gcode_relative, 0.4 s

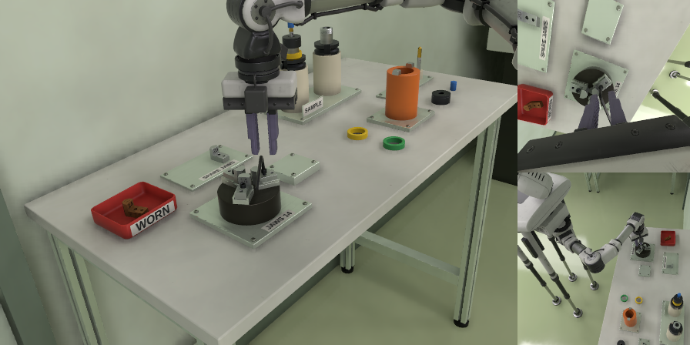R 645 209 127, 1 0 -100, -65 -76 -1, 18. Base. Camera -34 590 503, 77 -42 -48, -51 -86 -8

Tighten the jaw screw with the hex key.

G91 G1 X-34.7 Y4.7 Z-23.9 A-0.1 B0.2 C0.9 S0.0
